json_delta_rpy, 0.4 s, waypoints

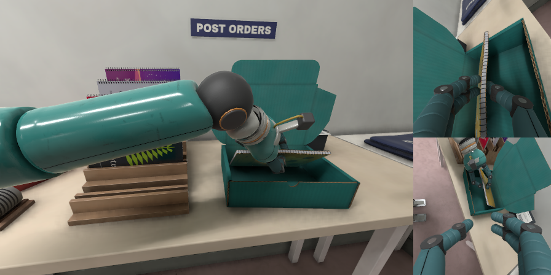R 404 -324 1052, 45 47 -76, 89 -16 43, 30, tips 0 -24 145, 12 23 146, -12 23 146. L 534 -149 889, 56 -60 -58, -72 -1 -69, 4, tips 0 11 146, 12 -10 147, -12 -10 147. Base. Camera 200 4 1053, 93 4 -36, 4 -100 0

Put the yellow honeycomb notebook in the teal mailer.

{"right": {"position": {"x": -0.2, "y": 0.2, "z": -0.4}, "thumb": {"thumb_x": 0.0, "thumb_y": 0.0, "thumb_z": 0.1}, "index": {"index_x": 0.0, "index_y": 0.4, "index_z": 0.1}, "middle": {"middle_x": 0.0, "middle_y": 0.4, "middle_z": 0.1}}, "left": {"position": {"x": -0.9, "y": 2.4, "z": -6.1}, "rotation": {"roll": 0.2, "pitch": 7.1, "yaw": 0.2}, "grip": 0.14, "thumb": {"thumb_x": 0.0, "thumb_y": 8.9, "thumb_z": -1.0}, "index": {"index_x": 0.0, "index_y": -9.0, "index_z": -0.1}, "middle": {"middle_x": 0.0, "middle_y": -8.8, "middle_z": 0.0}}}
